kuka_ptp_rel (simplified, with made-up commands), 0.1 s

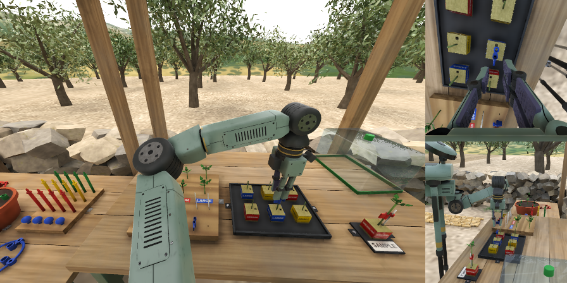R joints -3 110 69 105 65 103 -5, 483 -353 120, 0 0 -100, -97 23 0, 24. Torso joints 604. Base. Camera 241 -33 475, 83 -32 -46, -35 -94 0

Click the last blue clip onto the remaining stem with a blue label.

PTP_REL {A1 -4.38, A2 0.18, A3 -0.95, A4 2.98, A5 -1.08, A6 -0.68, A7 -5.13}
